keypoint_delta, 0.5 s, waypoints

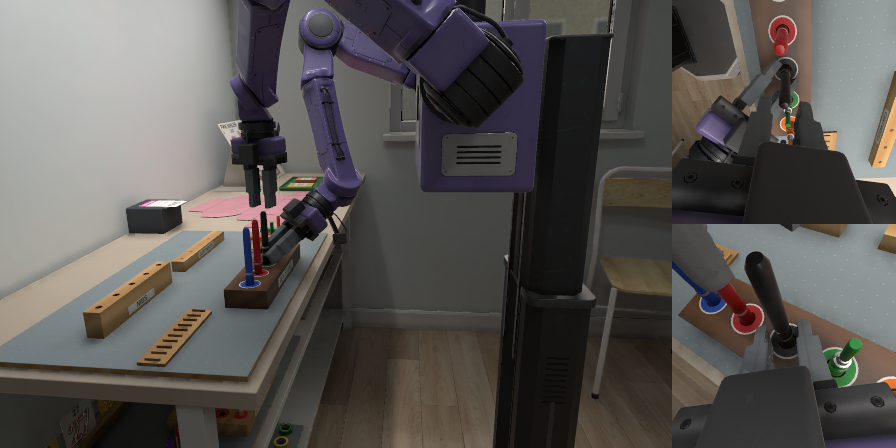R -142 316 941, -70 57 -42, -51 0 86, 26. L -149 206 936, 1 100 0, -92 1 40, 24. Base. Camera 1183, -1 26 96, 100 3 0

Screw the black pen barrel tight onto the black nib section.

R500500500486500522513500478 L500517502499499499499499499 B500500500
